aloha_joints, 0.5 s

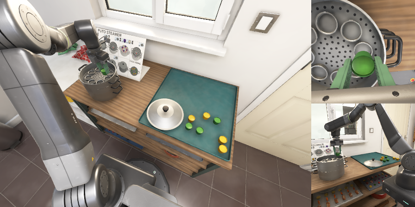R joints 54 42 63 0 75 42, 354 -510 979, 0 0 -100, -99 10 0, 38. Torso joints 414. Base. Camera -143 -71 1446, 21 -55 -81, -93 -36 0
[0.937, 0.733, 1.107, 0.003, 1.303, 0.736, 0.34, 0.414, 0.000, 0.000, 0.000]

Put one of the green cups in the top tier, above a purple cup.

[0.936, 0.761, 1.150, 0.003, 1.233, 0.736, 0.30, 0.414, 0.000, 0.000, 0.000]
